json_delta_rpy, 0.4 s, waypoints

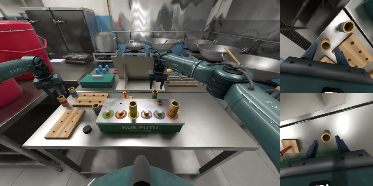R 640 -101 108, 11 0 -99, 0 -100 0, 58. L 571 523 101, 11 6 -99, 50 -87 1, 58. Base. Head 1 38. Camera 115 1 468, 79 1 -62, 1 -100 0

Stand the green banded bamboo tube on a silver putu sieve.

{"right": {"position": {"x": 0.1, "y": 0.2, "z": -0.1}}, "left": {"position": {"x": -1.6, "y": 0.0, "z": -34.3}, "grip": 0.47}}
